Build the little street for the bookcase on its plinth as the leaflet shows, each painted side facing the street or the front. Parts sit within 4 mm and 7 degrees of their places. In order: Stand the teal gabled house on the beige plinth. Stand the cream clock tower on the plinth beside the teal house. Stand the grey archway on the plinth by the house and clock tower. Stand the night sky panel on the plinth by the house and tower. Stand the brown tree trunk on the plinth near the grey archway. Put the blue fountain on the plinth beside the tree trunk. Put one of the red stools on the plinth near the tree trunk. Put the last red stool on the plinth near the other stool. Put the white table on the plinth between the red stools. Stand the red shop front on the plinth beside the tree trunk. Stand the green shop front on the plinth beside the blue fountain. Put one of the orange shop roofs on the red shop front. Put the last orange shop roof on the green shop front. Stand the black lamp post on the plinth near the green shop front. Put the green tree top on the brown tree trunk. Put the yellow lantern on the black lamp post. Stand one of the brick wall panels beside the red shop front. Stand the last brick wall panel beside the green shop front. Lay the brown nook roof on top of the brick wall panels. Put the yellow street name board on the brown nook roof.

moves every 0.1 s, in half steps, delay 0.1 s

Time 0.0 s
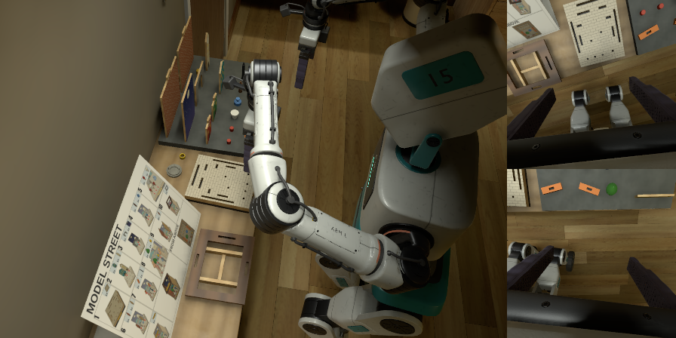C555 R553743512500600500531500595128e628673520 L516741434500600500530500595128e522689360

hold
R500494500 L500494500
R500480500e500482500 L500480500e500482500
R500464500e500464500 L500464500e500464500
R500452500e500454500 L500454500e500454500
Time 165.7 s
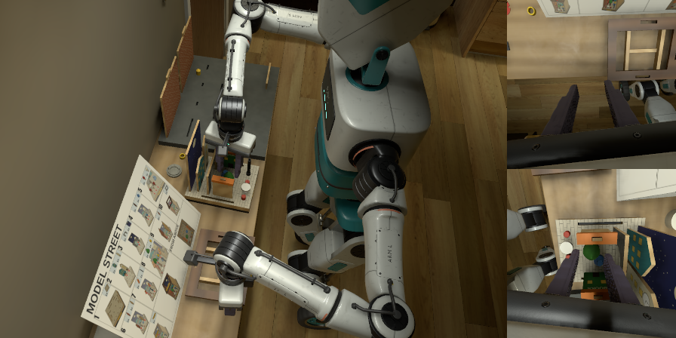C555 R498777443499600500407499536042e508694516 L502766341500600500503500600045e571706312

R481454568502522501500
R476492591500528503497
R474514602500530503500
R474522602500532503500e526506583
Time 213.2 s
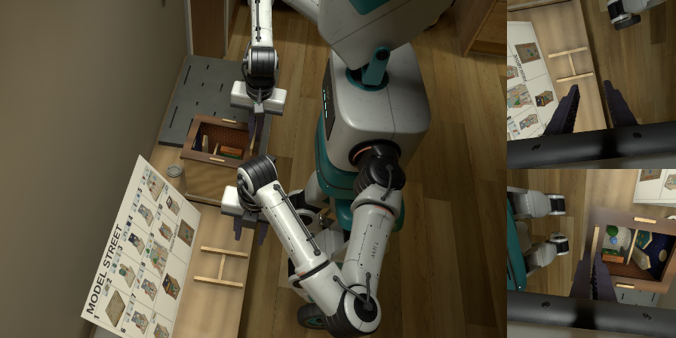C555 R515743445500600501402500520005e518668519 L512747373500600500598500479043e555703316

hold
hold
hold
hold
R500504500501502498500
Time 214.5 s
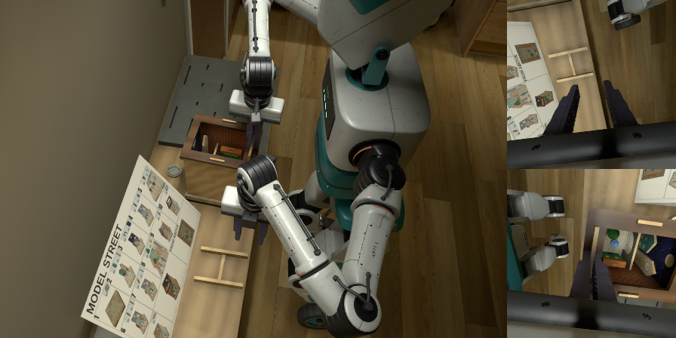C555 R515749444500600501402500521005e516670518 L512747373500600500598500479043e556703316

hold
hold
R500500500500500500510
R500500500500500500509
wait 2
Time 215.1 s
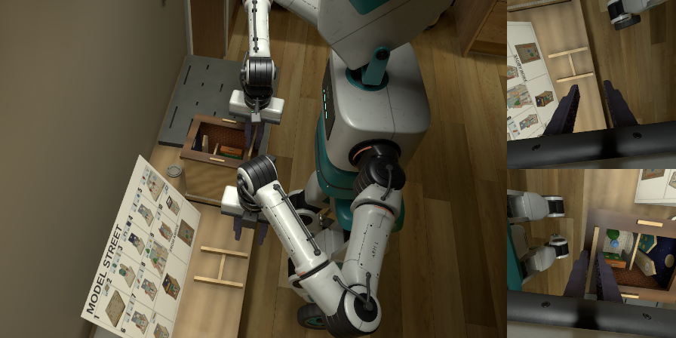C555 R514749444500600501402500521015e516671518 L512747373500600500598500479043e555703316

hold
hold
R500482500
R500462503500500500503e512480501
R506444509e517472510
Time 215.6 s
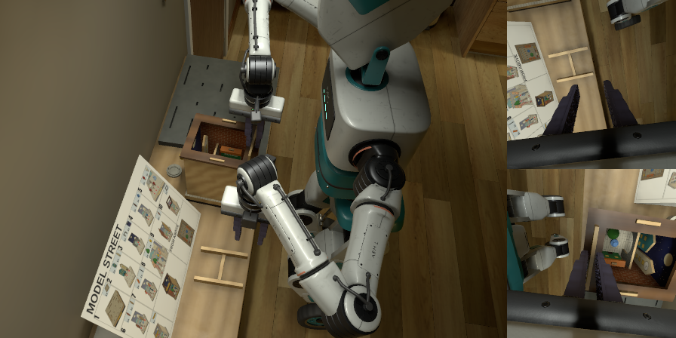C555 R515746444501600501402500521014e516670518 L512747373500600500598500479043e555703316

R514436522500500500510e521472522
R528450547e524478549
R542472572500500500508e527486571
R549484582
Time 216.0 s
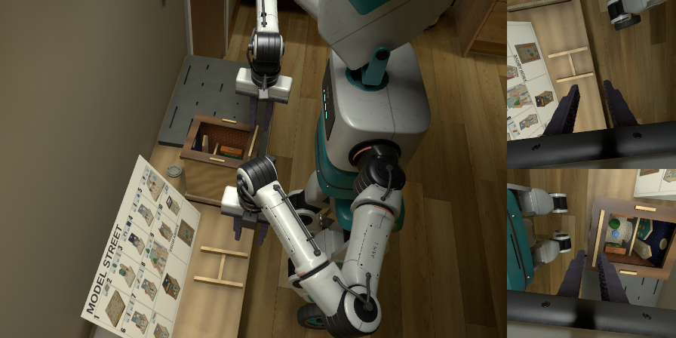C555 R519735452500600500402500521032e521664524 L512747373500600501598500479043e556703316

R551486583500500500506
R543488573
R537492561
R527494544
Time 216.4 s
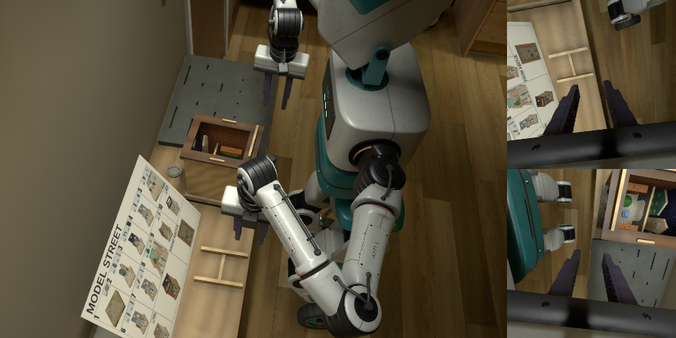C555 R529732468499600500402499521038e528664542 L512747373500600501598500479043e556703316

R518496530e518498526
R509498514
R502500504501500498503
R500500500
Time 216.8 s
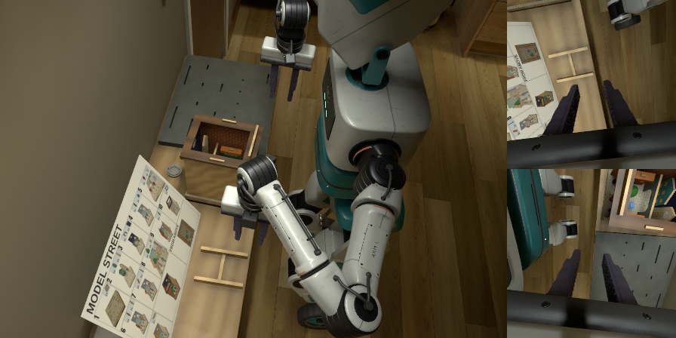C555 R533731474500600500402500521038e533664549 L512747373500600500598500479043e556703316

hold
hold
hold
hold
R500500500500500500540
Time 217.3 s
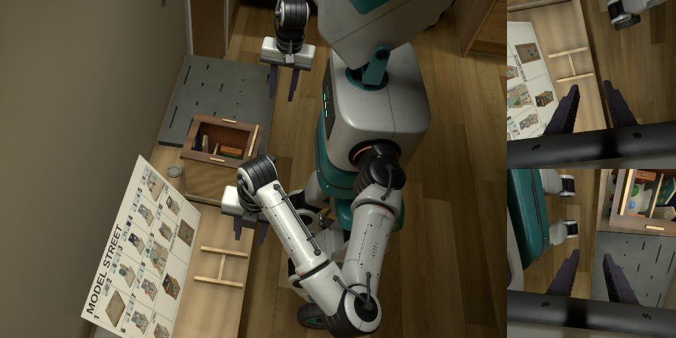C555 R533731474500600500402500521041e532664549 L512747373500600500598500479043e556703316

R500500500500500500540
R500500500500500500523
hold
hold
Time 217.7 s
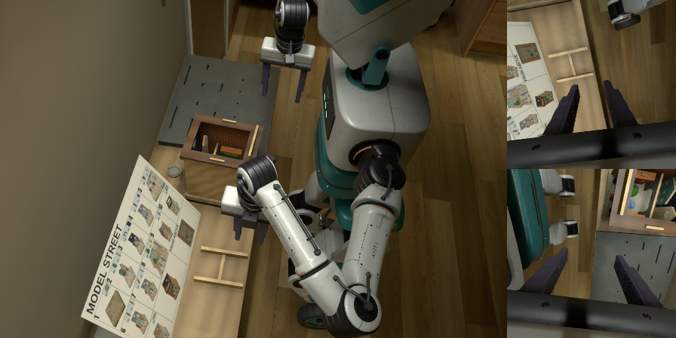C555 R533731474500600500402500521084e532664549 L512747373500600500598500479043e556703316

hold
hold
hold
hold
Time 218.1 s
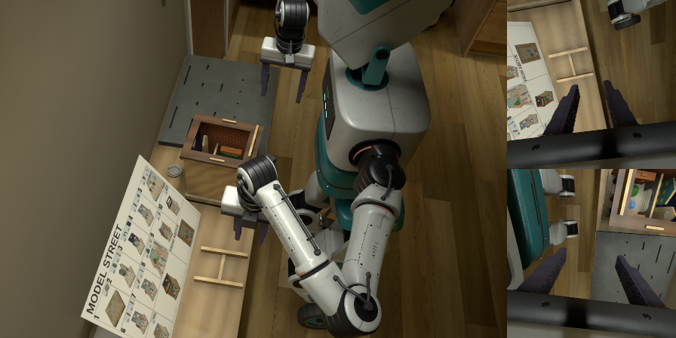C555 R533731474500600500402500521085e532664549 L512747373500600500598500479043e556703316

hold
hold
hold
hold
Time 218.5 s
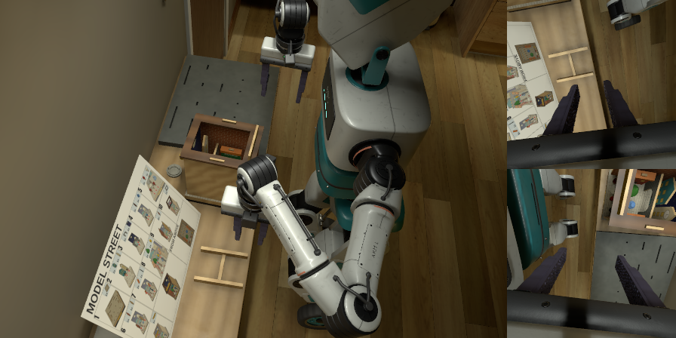C555 R533731474500600500402500521085e532664549 L512747373500600500598500479043e556703316

done
